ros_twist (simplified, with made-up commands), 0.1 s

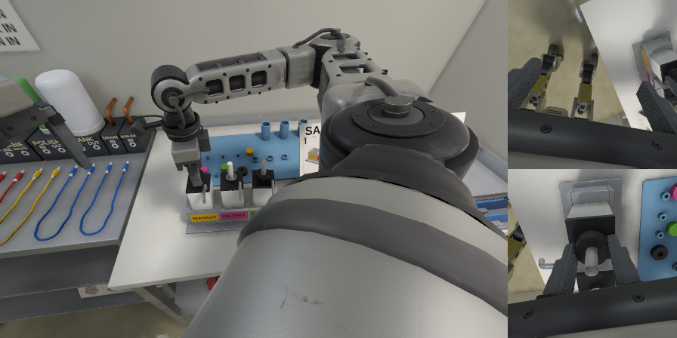R 363 -297 173, 0 0 -100, 68 -73 0, 35. L 396 -78 335, 0 0 -100, 0 -100 0, 110. Base. Head -61 46. Camera 80 -70 537, 34 -61 -72, -87 -49 0

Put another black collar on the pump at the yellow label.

right_twist: {linear: {x: -0.001, y: 0.001, z: -0.012}, angular: {x: 0.00, y: 0.00, z: 0.00}}
right_gripper: {position: 0.025}
left_twist: {linear: {x: 0.000, y: 0.000, z: 0.000}, angular: {x: 0.00, y: 0.00, z: 0.00}}
left_gripper: {position: 0.110}
cmd_vel: {linear: {x: 0.000, y: 0.000}, angular: {z: 0.00}}
head: {pan: 0.00, tilt: 0.00}
